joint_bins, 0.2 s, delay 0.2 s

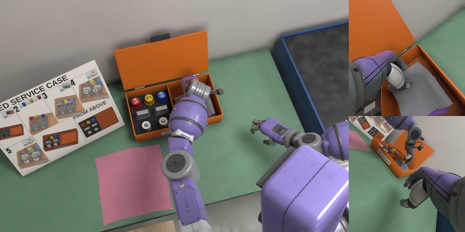R joints 108 73 -124 140 6 -47 84, 398 -176 91, 24 8 -97, 91 33 26, 40, tips 15 19 124, 24 74 125, 6 75 125, -10 40 66. L joints 89 -2 -78 38 49 -55 38, 662 -31 42, -7 1 -100, -99 14 7, 26, tips 15 -26 124, 21 -68 126, 4 -68 125, -12 -65 121. Torso joints 493. Base. Camera 69 255 1300, 39 -13 -91, -38 -93 -3

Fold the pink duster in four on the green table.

128 128 128 128 128 128 128 106 128 128 128 128 128 128 128 128 128 128 128 128 130 129 127 130 129 126 128 77 128 128 128 128 128 128 128 128 128 128 128 128 128 128 128 128
